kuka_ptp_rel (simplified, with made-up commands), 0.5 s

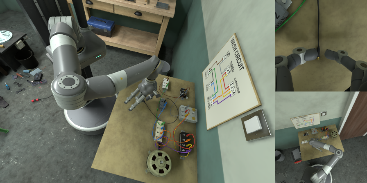R joints 31 86 80 117 114 -106 47, 517 173 32, 13 -15 -98, -30 -95 11, 14, tips 0 -20 158, 30 125 157, 0 18 160, -30 125 157. Torso joints 774. Base. Camera 706 -200 760, -31 45 -84, 71 70 11

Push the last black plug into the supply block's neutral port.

PTP_REL {A1 -0.28, A2 2.77, A3 -2.46, A4 -1.37, A5 -4.16, A6 1.52, A7 -1.08}
GRIP(13.6)
SET_torso({t1 3.0})
